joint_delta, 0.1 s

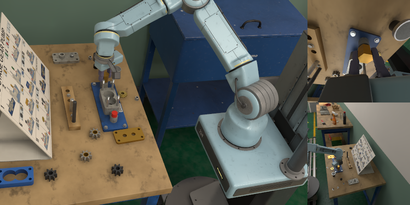R joints -112 -58 -120 96 -76 72 51, 517 -299 64, 0 1 -100, -88 -48 0, 28. Torso joints 524. Camera 821 788 1071, -32 -65 -69, -94 28 17

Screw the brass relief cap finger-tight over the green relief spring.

R494508480492521486745472
